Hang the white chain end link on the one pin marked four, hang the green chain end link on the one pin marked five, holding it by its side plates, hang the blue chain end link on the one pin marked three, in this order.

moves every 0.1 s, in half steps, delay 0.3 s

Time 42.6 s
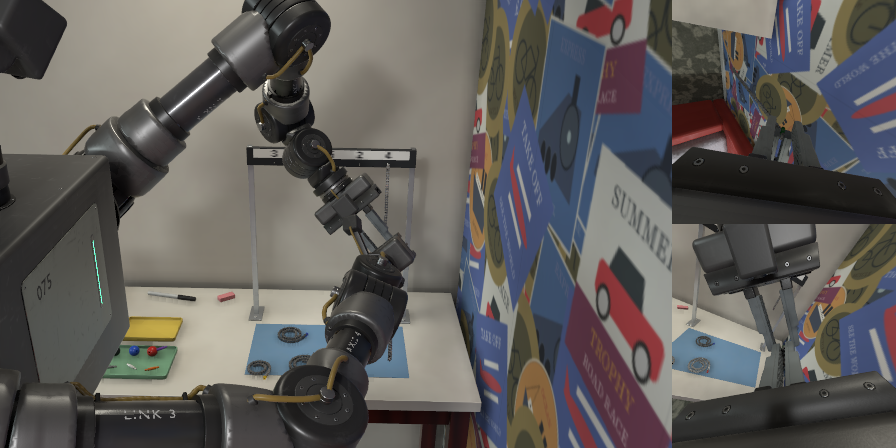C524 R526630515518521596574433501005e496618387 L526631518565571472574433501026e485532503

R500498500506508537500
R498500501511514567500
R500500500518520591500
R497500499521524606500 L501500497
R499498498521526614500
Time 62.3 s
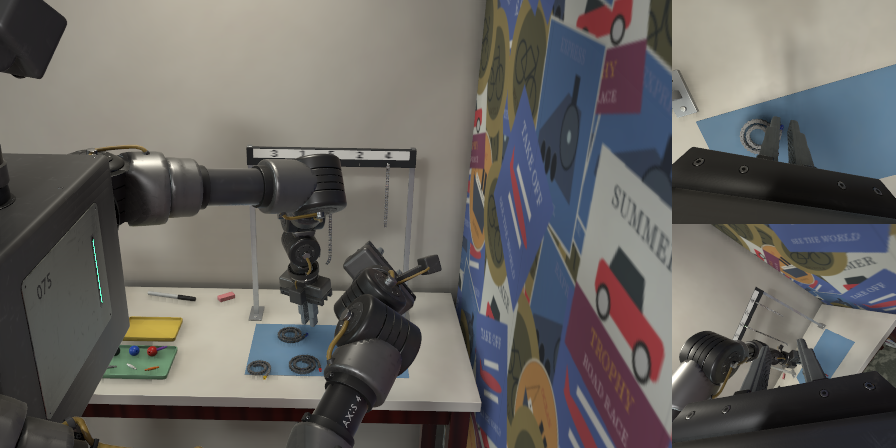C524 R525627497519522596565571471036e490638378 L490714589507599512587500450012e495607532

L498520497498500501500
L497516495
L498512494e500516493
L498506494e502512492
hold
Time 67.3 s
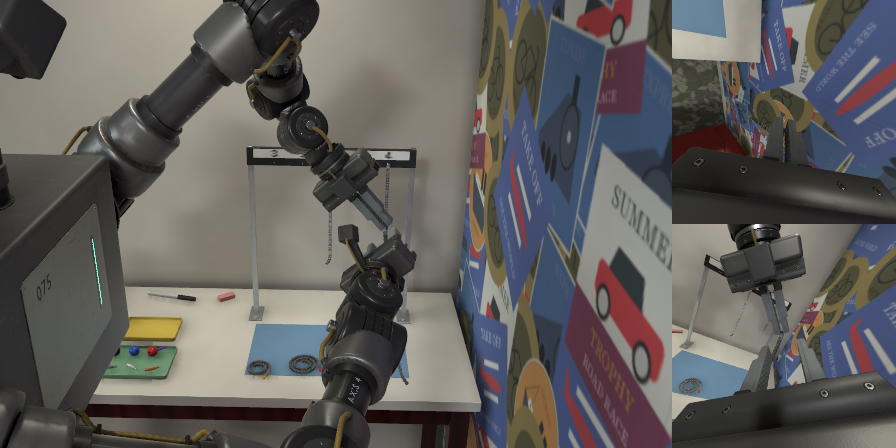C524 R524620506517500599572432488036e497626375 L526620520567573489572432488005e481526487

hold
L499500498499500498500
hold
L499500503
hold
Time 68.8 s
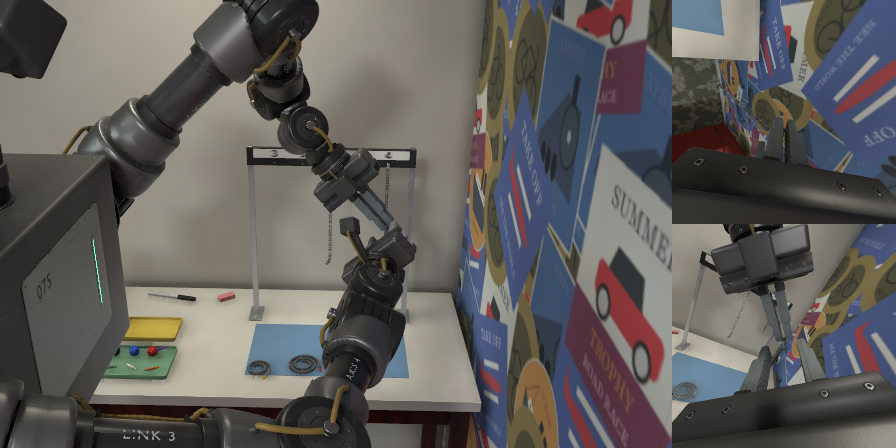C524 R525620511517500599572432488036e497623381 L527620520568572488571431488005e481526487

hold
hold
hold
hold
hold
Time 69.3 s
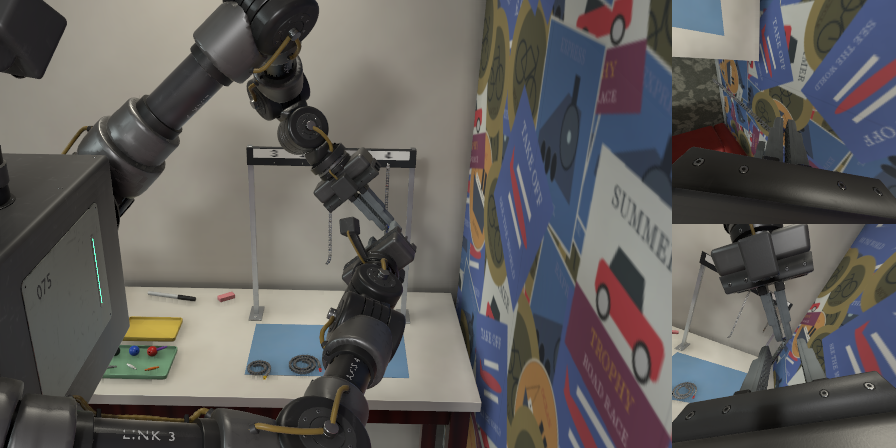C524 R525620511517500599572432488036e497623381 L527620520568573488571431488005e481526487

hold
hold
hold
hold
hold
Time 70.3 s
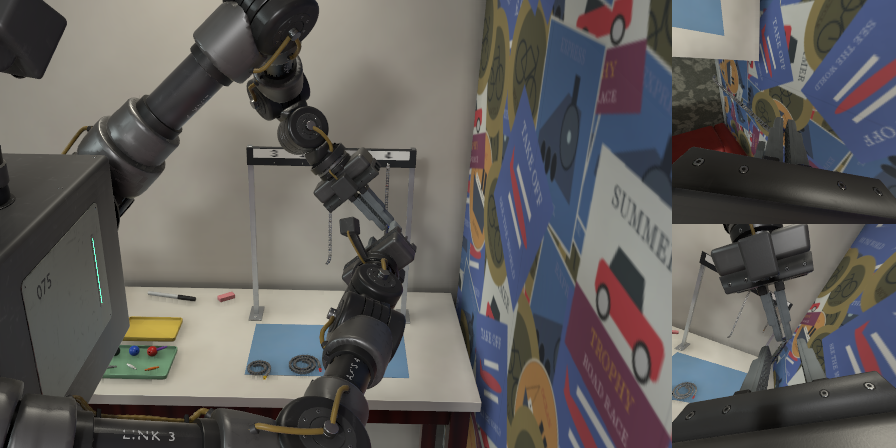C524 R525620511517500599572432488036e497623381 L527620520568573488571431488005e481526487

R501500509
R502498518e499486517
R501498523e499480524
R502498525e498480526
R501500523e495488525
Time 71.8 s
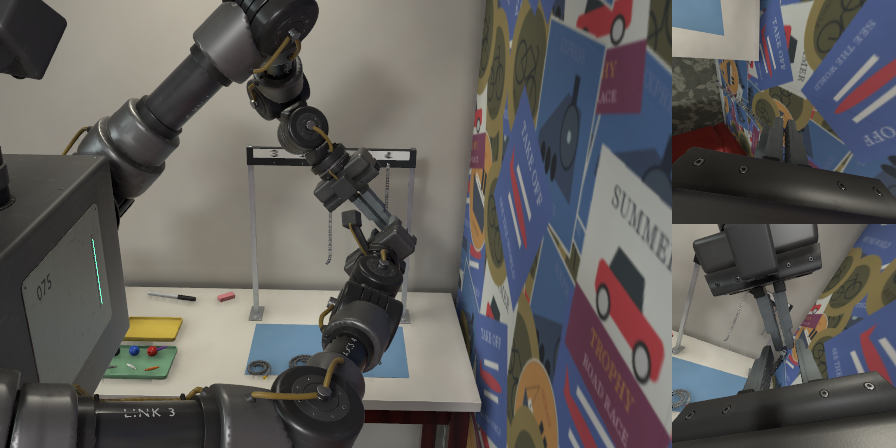C524 R526619518517500599572431488017e495619389 L527620520568572488571431488005e481526487

hold
hold
hold
hold
hold
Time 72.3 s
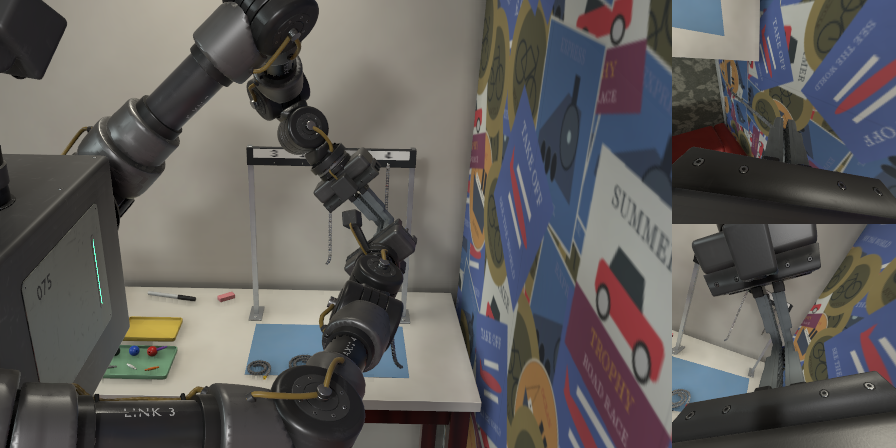C524 R526619518517500599572432488005e495619389 L527620520568573489572431488005e481526487

L499500498500500500521
hold
hold
hold
hold
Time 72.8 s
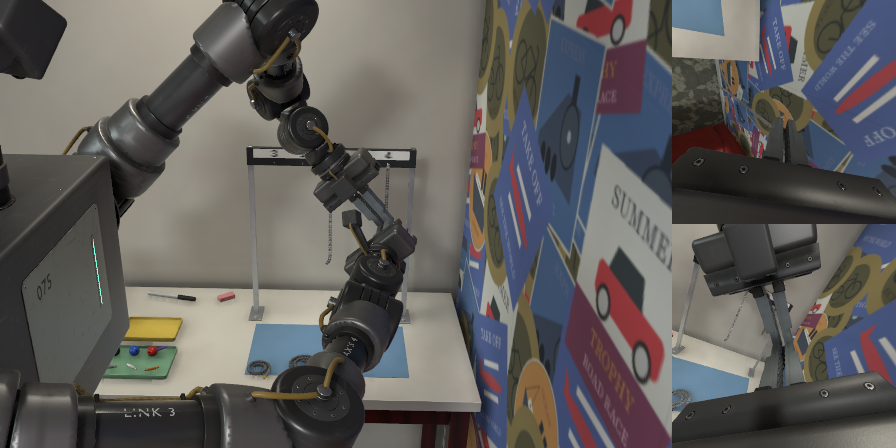C524 R526619518517500599572432488005e495619389 L527620520568573489572431488005e481526487

hold
R500498500503500515500
R500498500508500540500 L502500499
R500500500512500572500
R500500500516500595500
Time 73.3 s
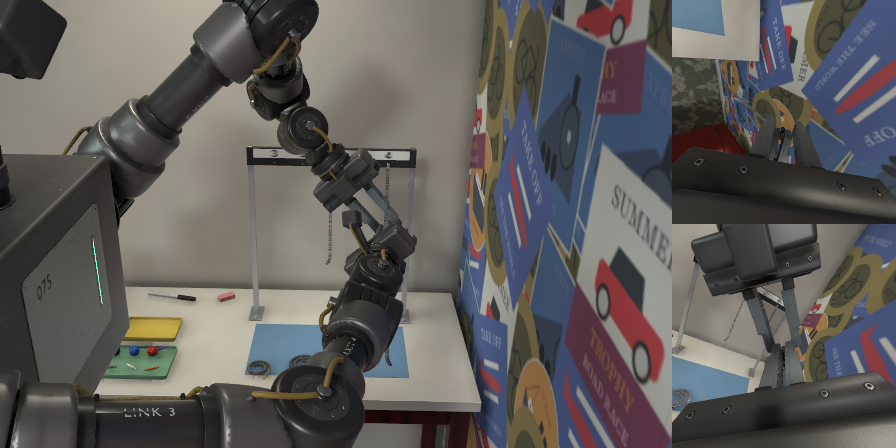C524 R526619518517500599572432488005e495619389 L526620520568573489572431488026e481526487

R500498500518500610500
R500500500519500618500
R500498500517500611500
R500498500516500600500
R500500500514500582500
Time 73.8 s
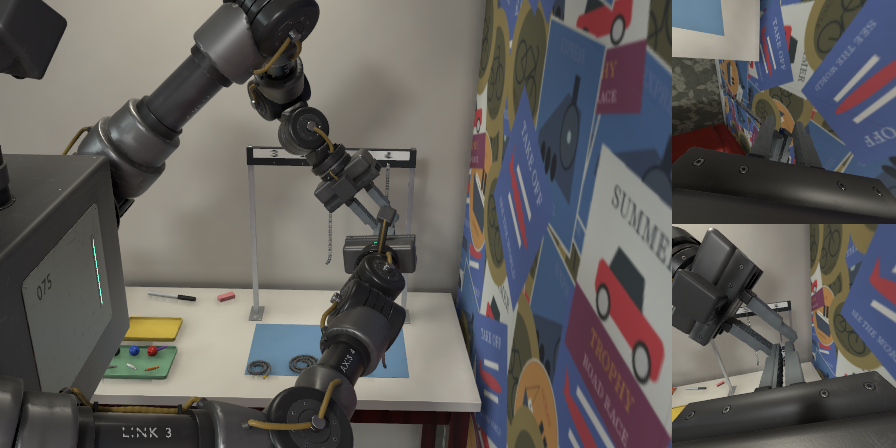C524 R526620518517500599599499483005e492626390 L527620520568573489572431488026e481526486

R500500500511500563500e488514508
R500500500506500542500
R501500497504500524500e503498498
R499500498502500513500
hold
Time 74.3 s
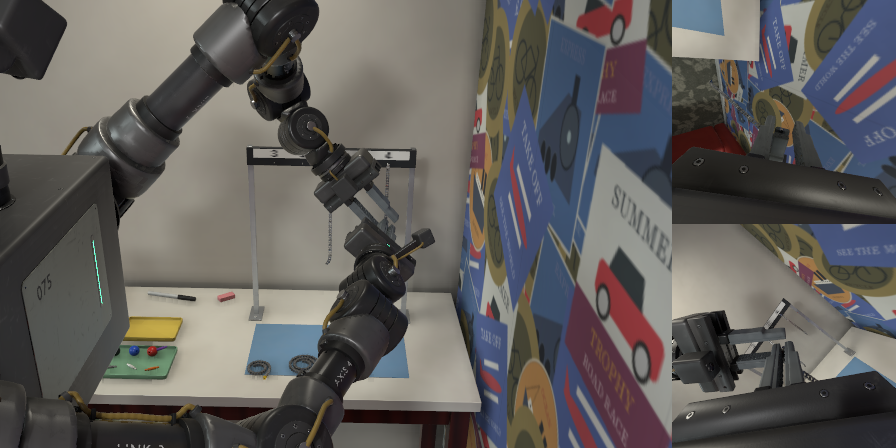C524 R526619518517500599573567488005e487634394 L527620520568573489572431488026e481526486

hold
hold
hold
hold
hold
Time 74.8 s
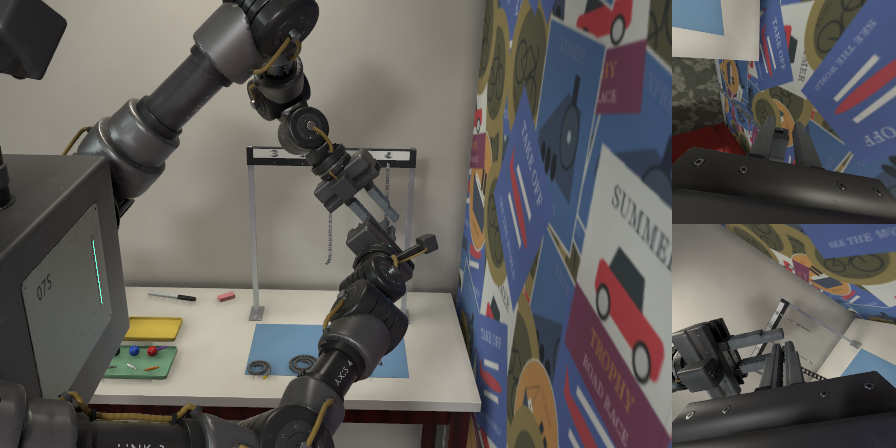C524 R526619518517500599567573489005e487633394 L527620520568573489572431488026e481526486

hold
hold
hold
hold
hold
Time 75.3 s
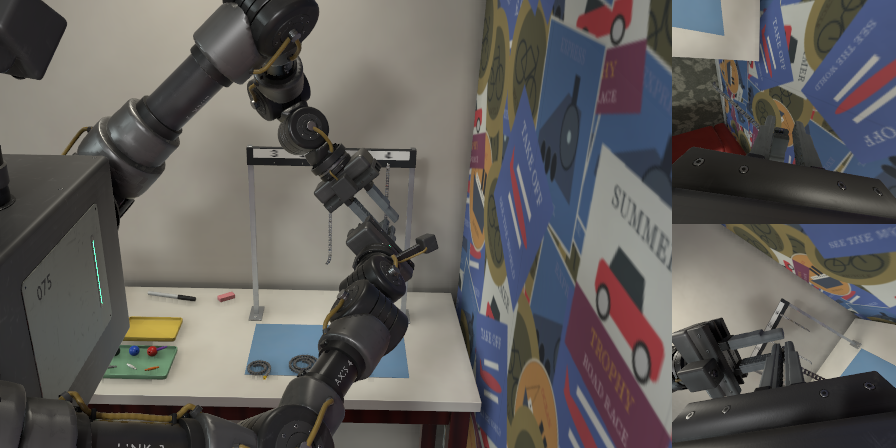C524 R526619518517500599567573489005e487633394 L527620520568573489572431488026e481526486

hold
hold
hold
hold
hold
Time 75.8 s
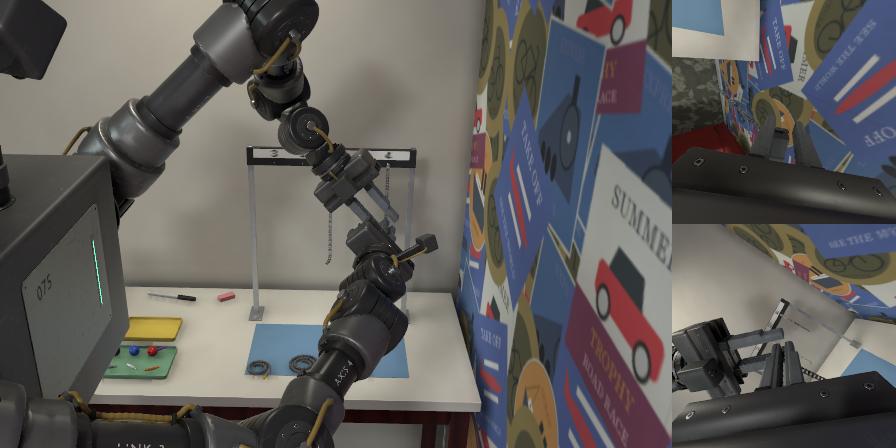C524 R526619518517500599568573489005e487633394 L527620520568573489572431488026e481526486

hold
hold
hold
hold
hold
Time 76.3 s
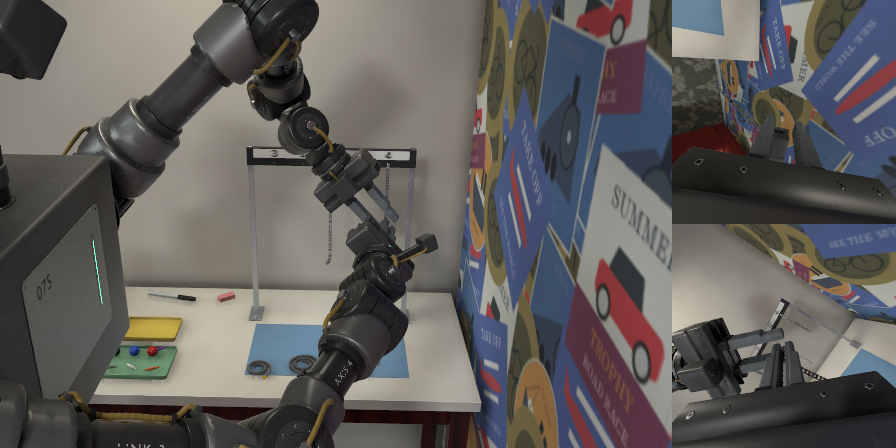C524 R526619518517500599568573489005e487633394 L527620520568573489572431488026e481526486

hold
hold
hold
hold
hold
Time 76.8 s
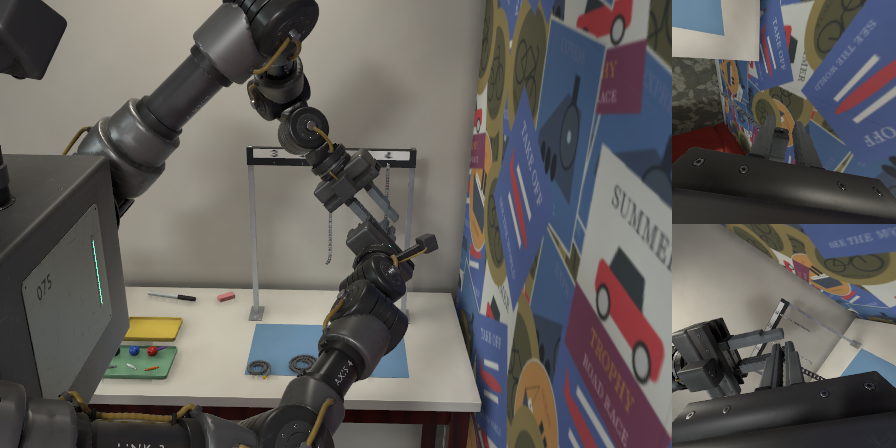C524 R526619518517500599568573489005e487633394 L527620520568573489572431488026e481526486

hold
hold
hold
hold
hold
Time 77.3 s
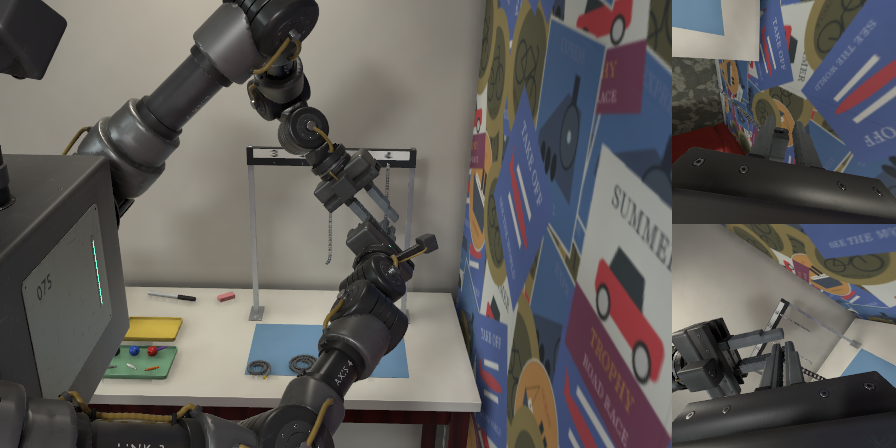C524 R526619518517500599568573489005e487633394 L527620520568573489572431488026e481526486

hold
hold
hold
hold
hold
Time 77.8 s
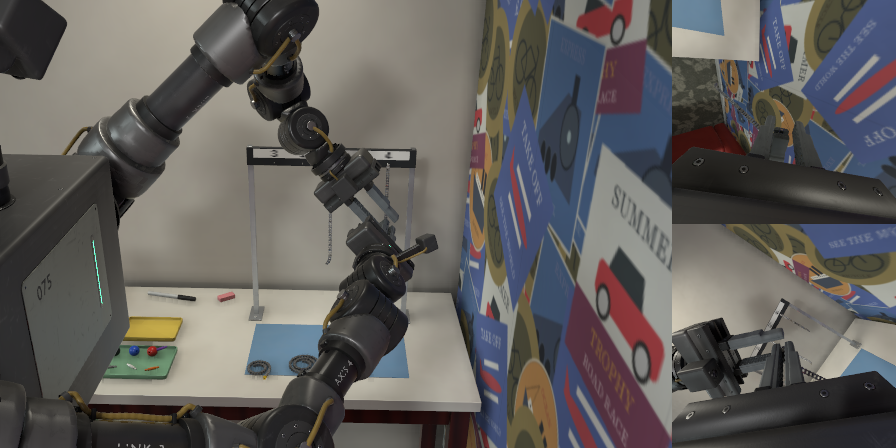C524 R526619518517500599568573489005e487633394 L527620520568573489572431488026e481526486

hold
hold
hold
L499500498498498501487
L497502499496496501500
hold
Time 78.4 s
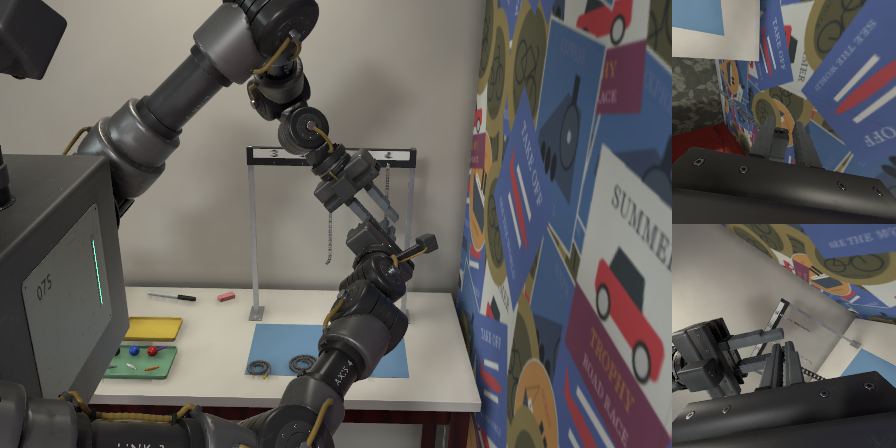C524 R526619518517500599568573489005e487633394 L527620520568573489572431488026e481526486

hold
hold
L501498502500500500487
hold
hold
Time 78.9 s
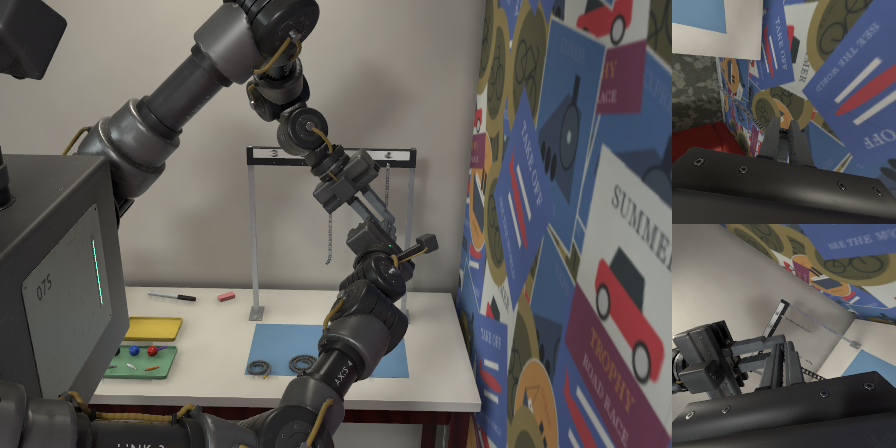C524 R526619518517500599568573489005e487633394 L526621520568573488572431491013e481526487

hold
hold
hold
hold
R497502499500500500531
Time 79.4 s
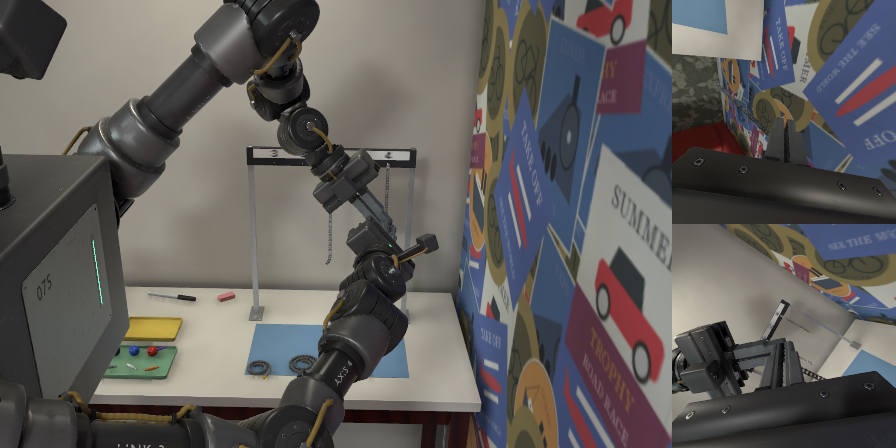C524 R526619518517500599567573489005e487633394 L526621520567573489573432491003e481526487

hold
hold
R500498500
hold
L499500498
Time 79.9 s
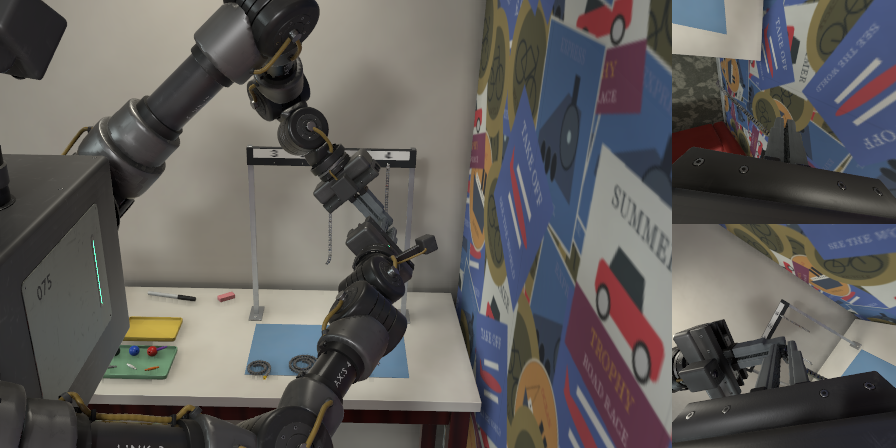C524 R526620518517500598567573488019e487634394 L526621520567573488572432491003e481526487

R497498492 L500500507
R496498479 L502500525503500501500
R495502457 L505504543510500501500
R497504437 L504508553523498502500e508508502
R500506425 L501512555531496503500e514514481
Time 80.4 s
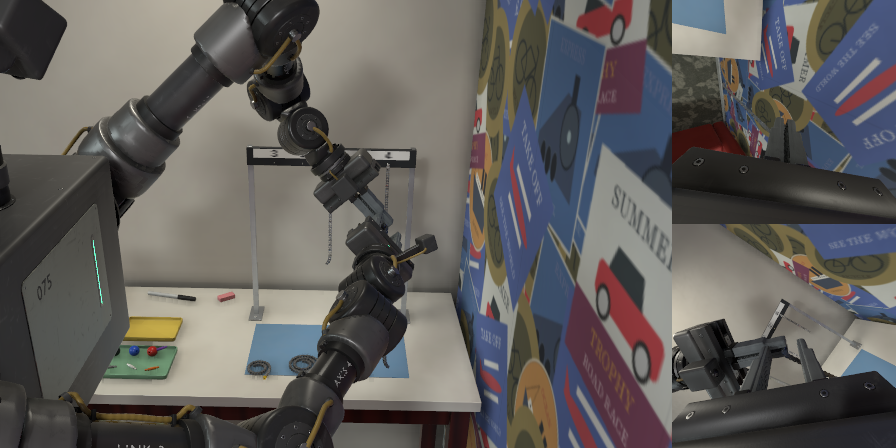C524 R525619517517500599567573488036e487635392 L527620521568573488572431491003e481526488

R505508422 L500512553537496504500
R508508430500498500500 L498512554538496503500
R509508448 L499512556540494502500
R505506472 L497512557540494502500
R502504489 L497512557539496505500
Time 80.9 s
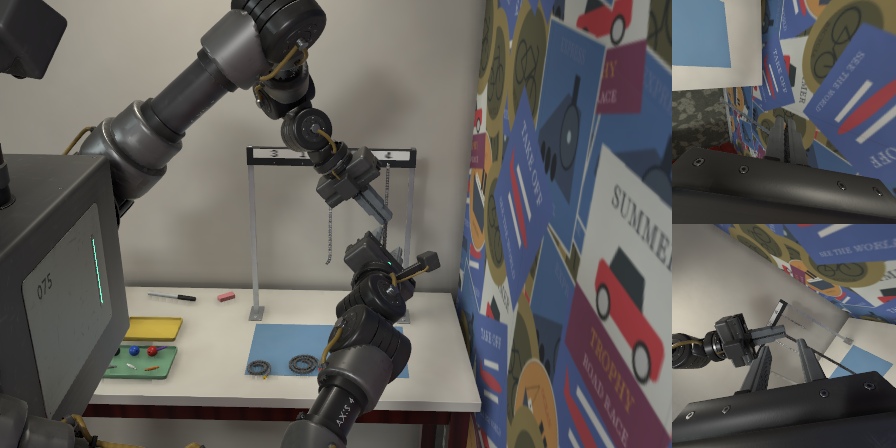C524 R525620503517500598567573488036e489640380 L527623533566575503574436479003e484529487

R501500497 L496510558539496505500
L496510558538494503500
L493510558540494502500
L491508562540492502500e532562469
L486506565538490503500
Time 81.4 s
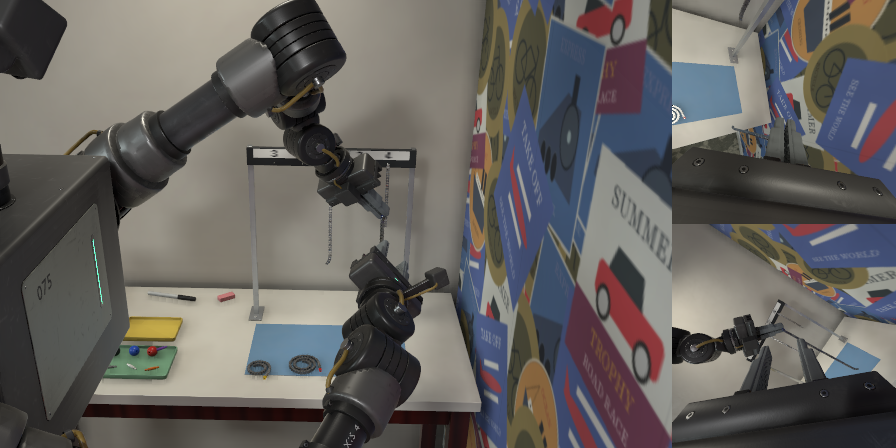C524 R526622495517500599567573489036e489642373 L527626547563571530577448462003e491539478

L482504567538490503500
L474502565538488503500
L467498566537486502500
L456492563537484502500
L443486562536480503500
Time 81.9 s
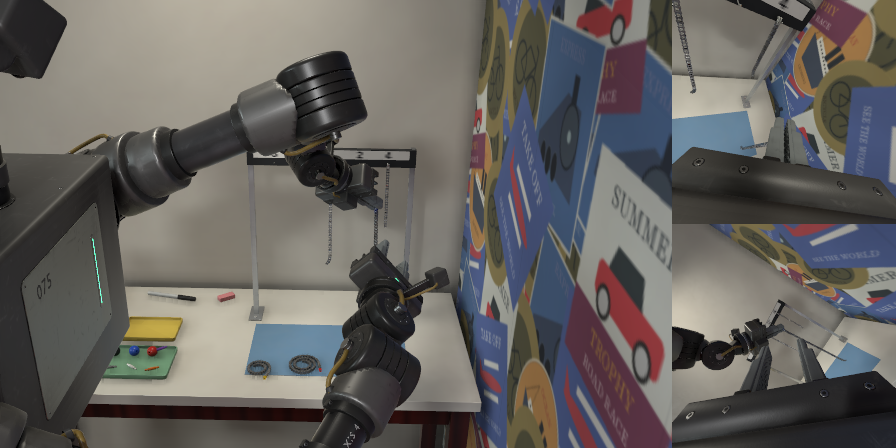C524 R527622495517500599567573489036e489642373 L524628563559559556580464452003e499555471

L431478558534478504500e513600477
L419472554531474503500e509584489
L410470548526470507500e507570496
L403468546520466508500e506546506
L402468541515464512500
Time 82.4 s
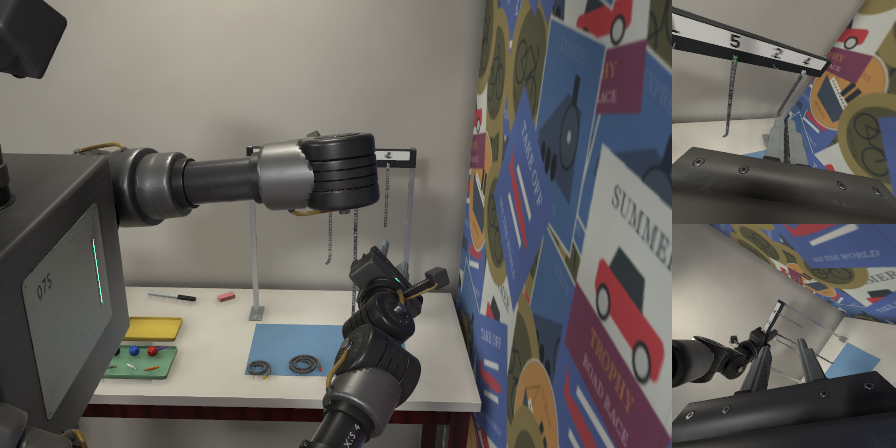C524 R527622495517500599567573489036e489642373 L513626579548540578588481456003e504578466

L399466539511462512500
L402472534508464512500
L413472532507468510500
L430480525504476507500
L447490521503484505500e503494534
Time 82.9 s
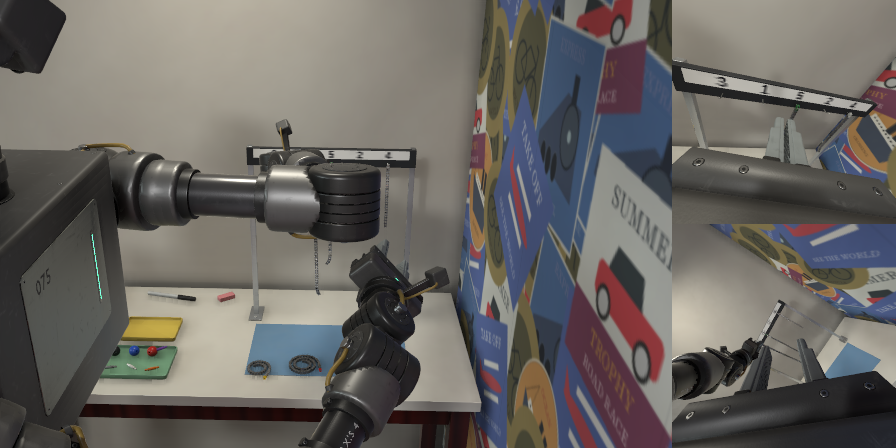C524 R526622495517500599568573489036e489641373 L487617591518528594598495482003e506587469

L459500518e503498534
L468506517501496502500e503506534
L477504513e502504525
Le502506513
hold
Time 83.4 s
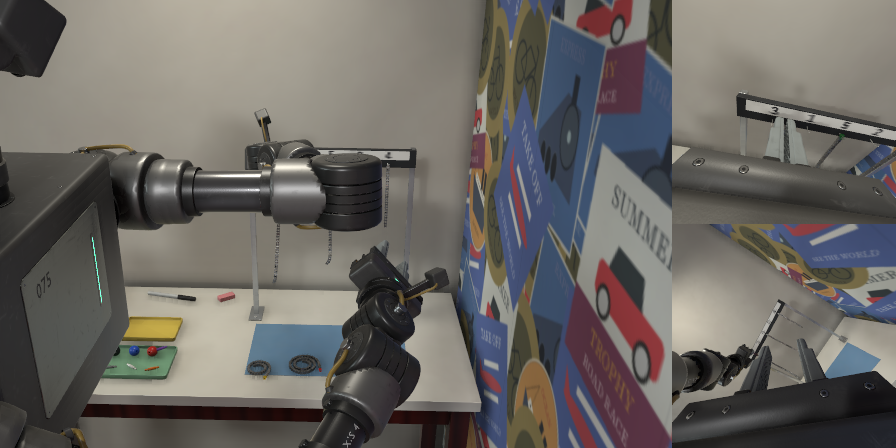C524 R526622495517500599567573489036e489642373 L473614597503526597600500497003e507587475

hold
hold
L500500500
hold
hold
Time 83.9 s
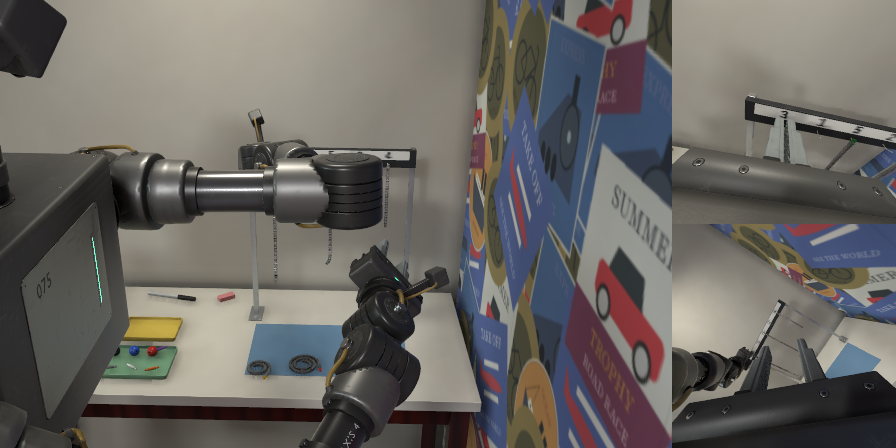C524 R526622495517500599567573489036e489642373 L471615598502525597600500498003e507588479

hold
hold
hold
hold
hold
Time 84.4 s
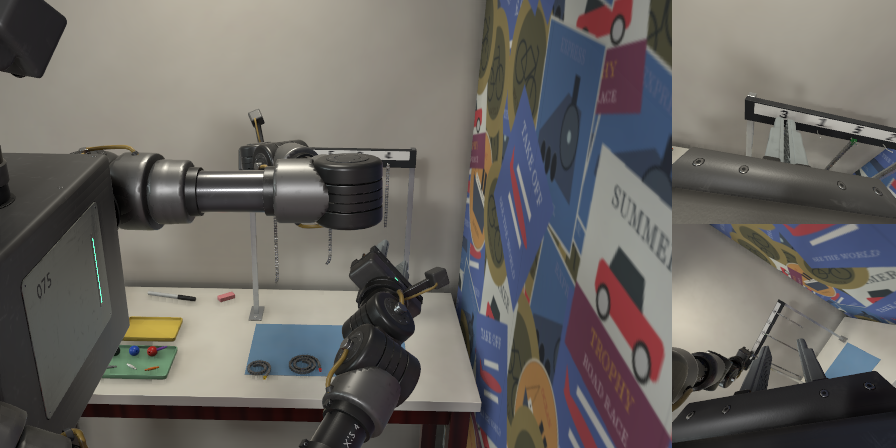C524 R526622495517500599567573489036e489642373 L471615598502525597600500498003e507588479

hold
hold
L499502503
L498504508
L498506511
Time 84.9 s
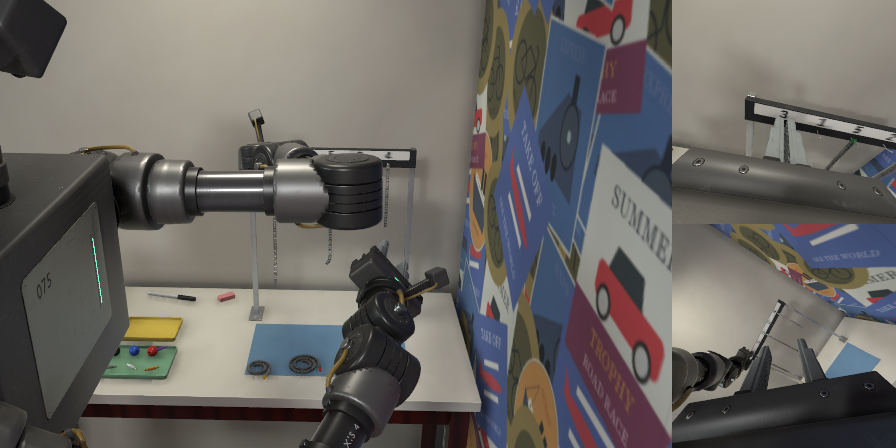C524 R526622495517500599567573489036e489642373 L471615598502526597600500498003e507588479

L498506511
hold
hold
L499500498499500498500
hold
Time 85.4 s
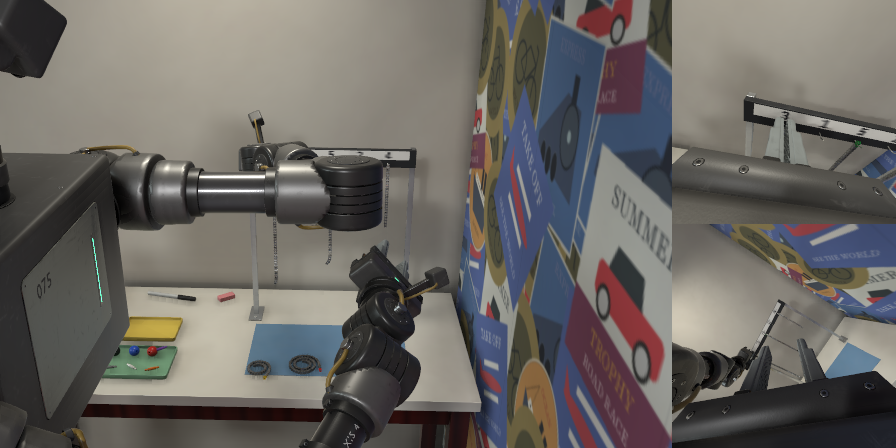C524 R526622495517500599567573489036e489642373 L470616600502526597600500498003e508589481

hold
hold
Le499486503
Le497460509
Le494440513
Le492432517
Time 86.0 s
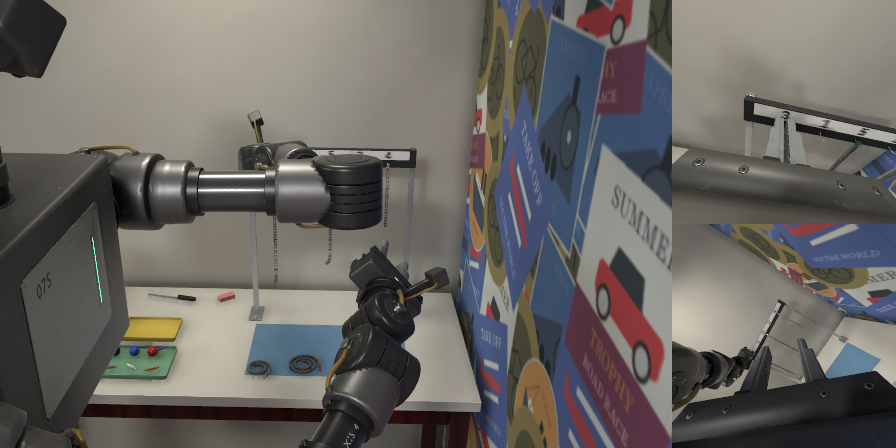C524 R526622495517500599567573489036e489642373 L470616600502526597600500498003e508589481

Le493444514
L501500502501502502500
L501502504
L502504506
L500504507
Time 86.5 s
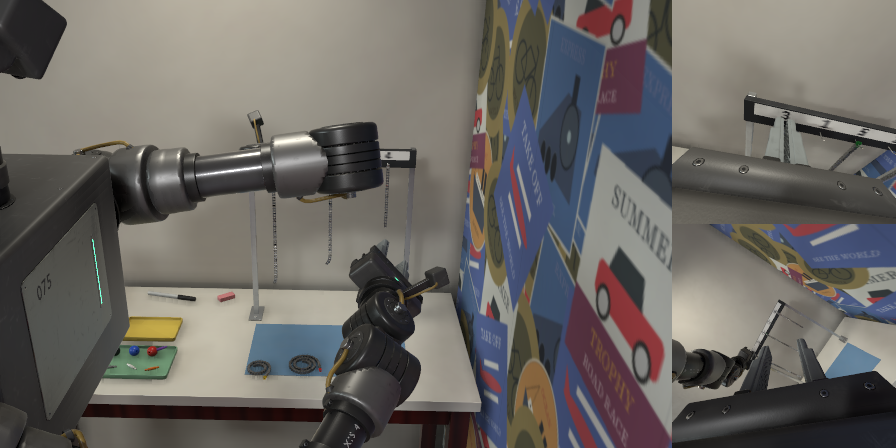C524 R526622495517500599568573489036e489642373 L470616600502526597600499498003e506576484

L500504507
L498506508
L500506507504500499500
L501504504510500501500
L501502504514498500500
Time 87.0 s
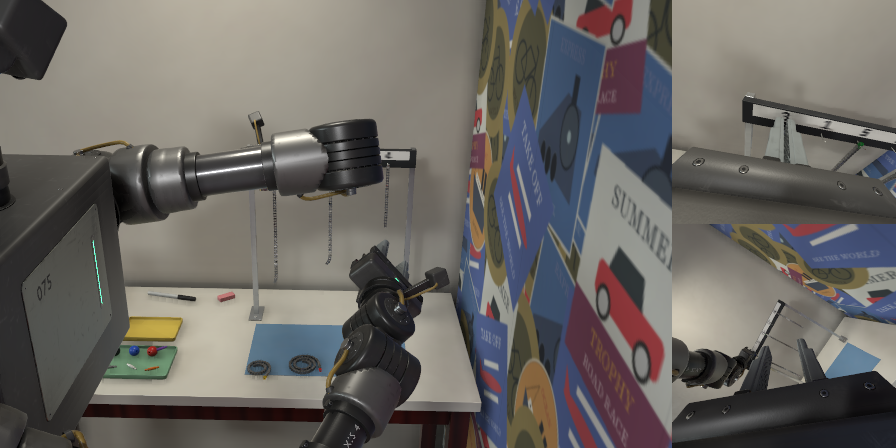C524 R526622495517500599567573489036e489642373 L470617602503525597600500497003e507577486

L501502504514500500500e502572492
L499502503514500500500e502554496
L499502503510500501500
hold
hold
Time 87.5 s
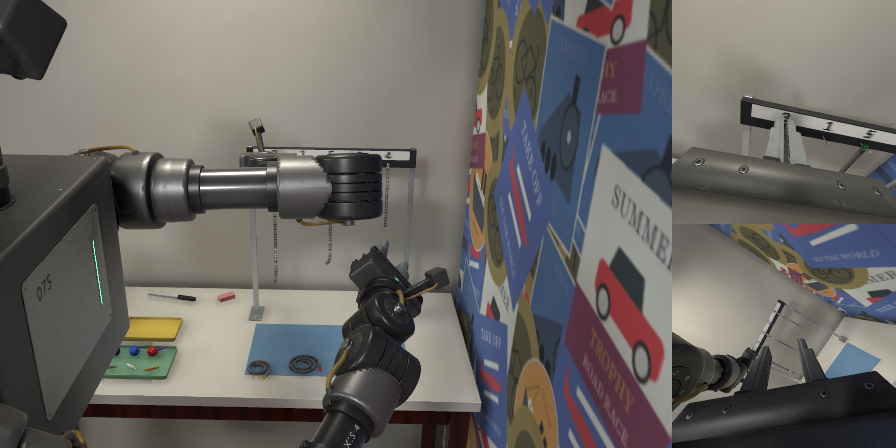C524 R527622495517500599567573489036e489642373 L470618603502517598600500498003e508590485

L500502500
hold
hold
L500502500500500500531
hold
hold
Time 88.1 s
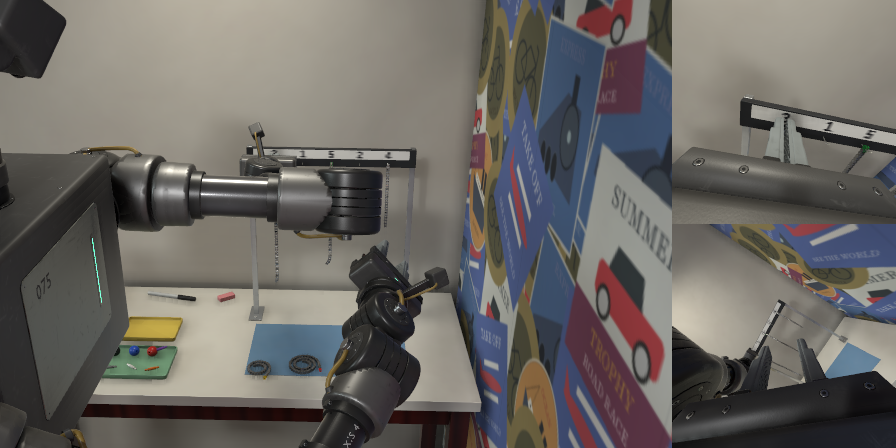C524 R526622495517500599567573489036e489642373 L470618604502512599600501498003e508594484

hold
hold
hold
hold
hold
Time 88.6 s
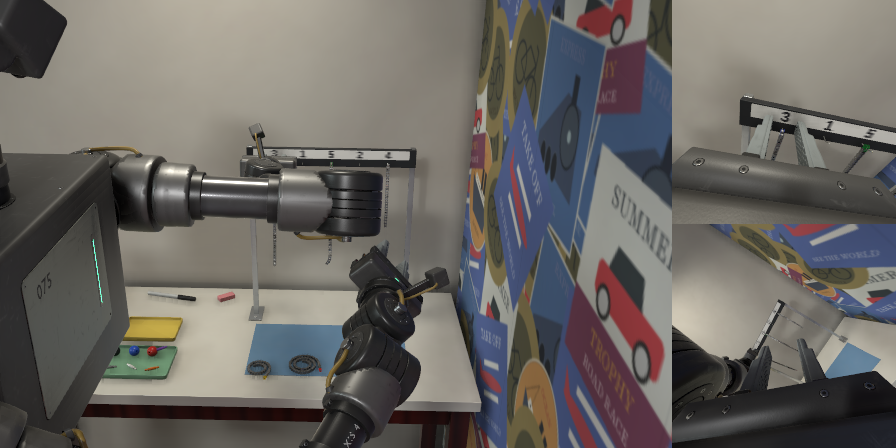C524 R527622495517500599567573489036e489642373 L471618604502512599600501497034e508595484

hold
hold
hold
hold
hold
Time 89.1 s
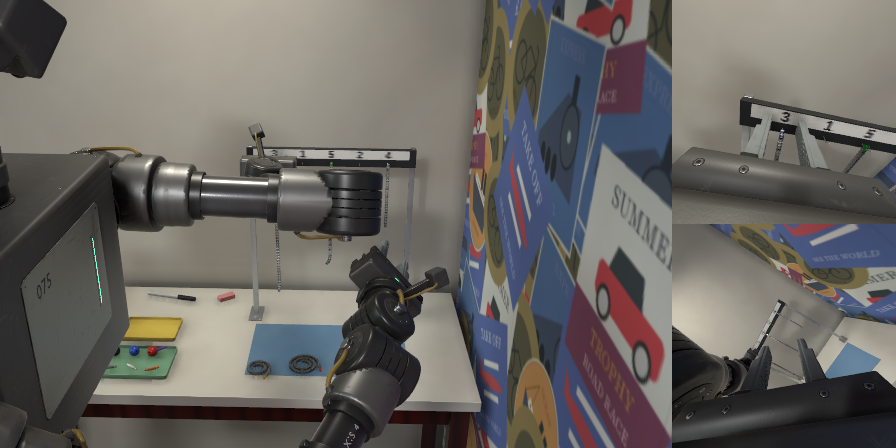C524 R527622495517500599567573489036e489642373 L471618604502512599600501497034e508595484

hold
hold
hold
hold
hold
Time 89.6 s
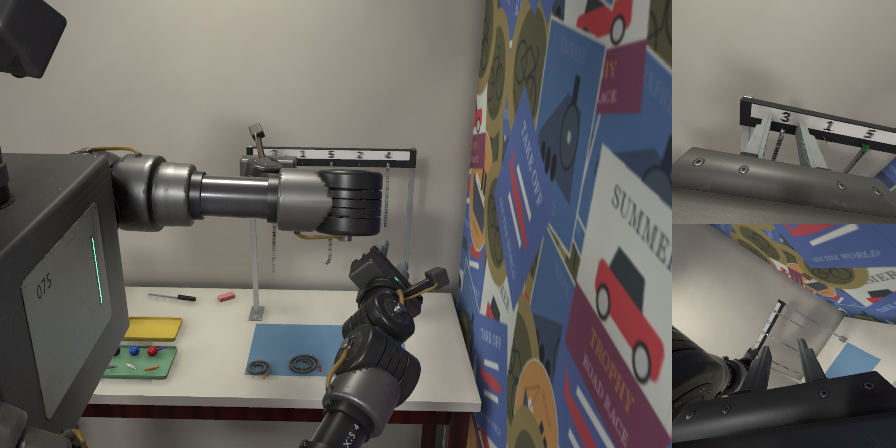C524 R526622495517500599567573489036e489642373 L471618604502512599600501498034e508595484

hold
hold
hold
hold
hold
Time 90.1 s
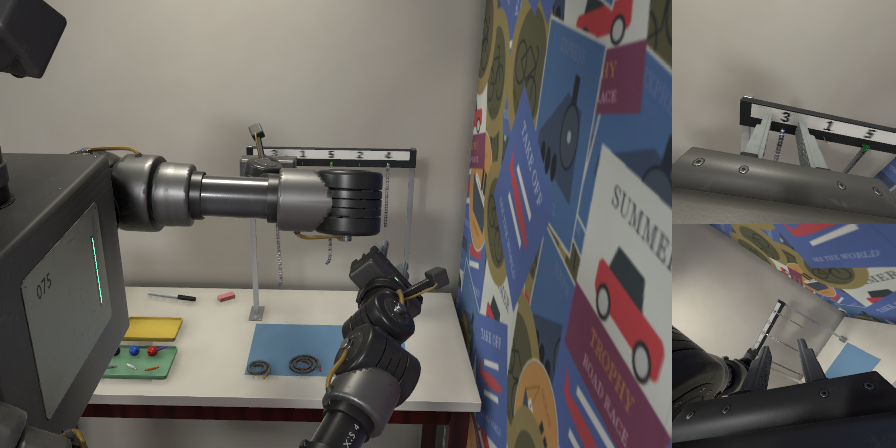C524 R526622495517500599567573489036e489642373 L471618604502512599600501498034e508595484

hold
hold
hold
hold
hold
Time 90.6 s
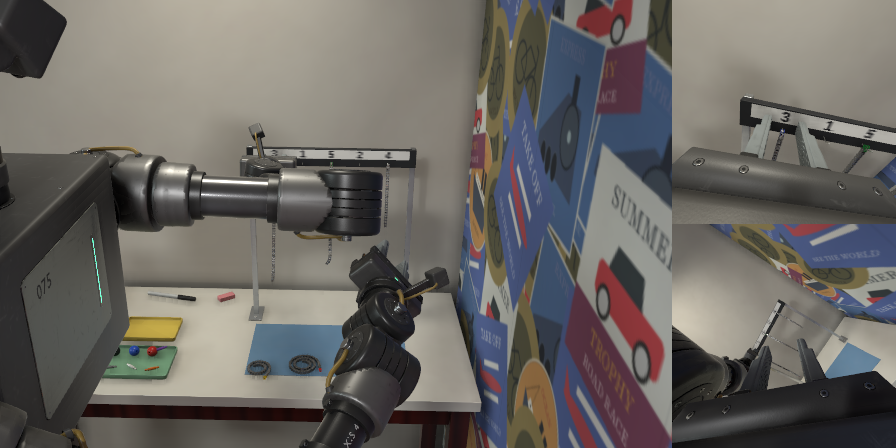C524 R526622495517500599567573489036e489642373 L471618604502512599600501498034e508595484

hold
hold
hold
hold
hold
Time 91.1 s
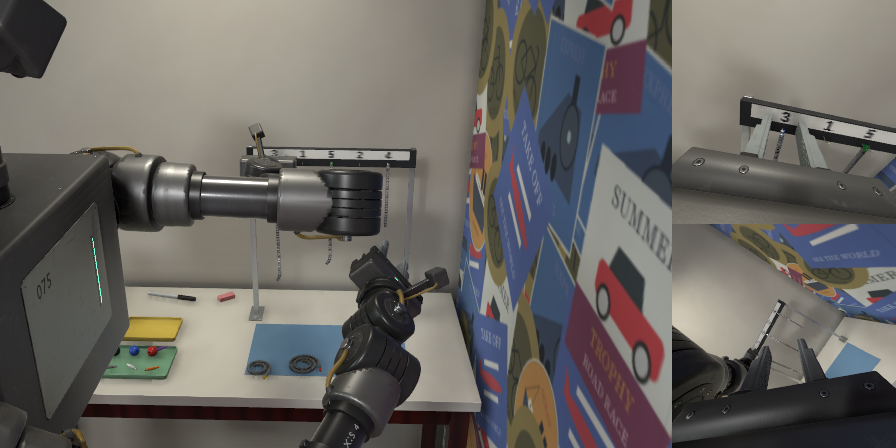C524 R526622495517500599567573489036e489642373 L471618604502512599600501498034e508595484

hold
hold
hold
hold
hold
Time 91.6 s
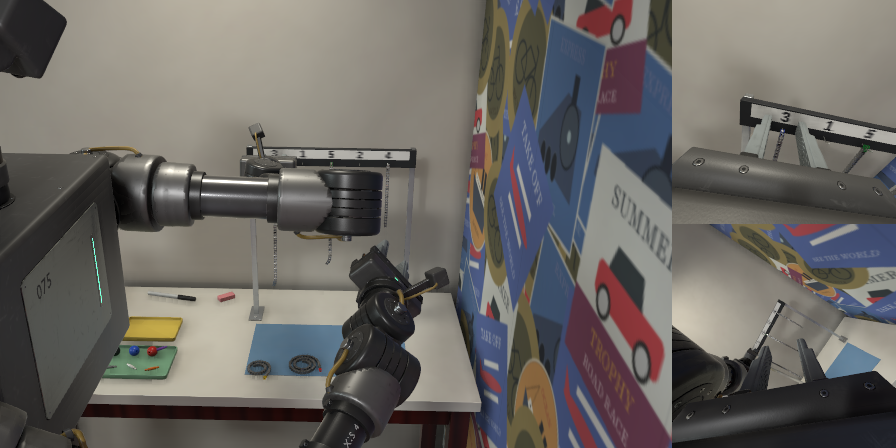C524 R526622495517500599567573489036e489642373 L471618604502512599600501498034e508595484

hold
hold
hold
hold
hold
